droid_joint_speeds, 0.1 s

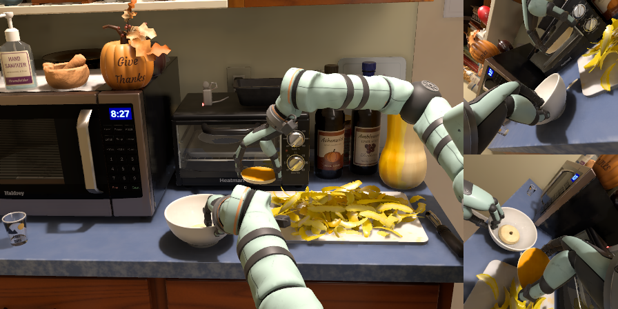R joints -34 114 71 105 116 -94 81, 504 -406 127, -4 2 -100, 93 -36 -4, 70, tips 12 -5 104, 18 78 105, 3 77 105. L joints 106 5 -59 59 72 -46 32, 581 -290 58, 22 -38 -90, -45 78 -44, 1, tips 13 -36 104, 17 -49 105, 3 -50 106. Torso joints 135. Camera 461 574 541, 9 -93 -35, -100 -8 -4

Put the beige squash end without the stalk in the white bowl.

[-0.16, 0.51, -0.10, -0.60, 0.13, 0.66, -1.06, 0.32, 0.000, 0.000, 0.000, 0.000, 0.000, 0.000, 0.000, 0.000, 0.000, 0.00, 0.00, 0.00, 0.00, 0.00, 0.00, 0.00, 1.00, 0.000, 0.000, 0.000, 0.000, 0.000, 0.000, 0.000, 0.000, 0.000, 0.000]
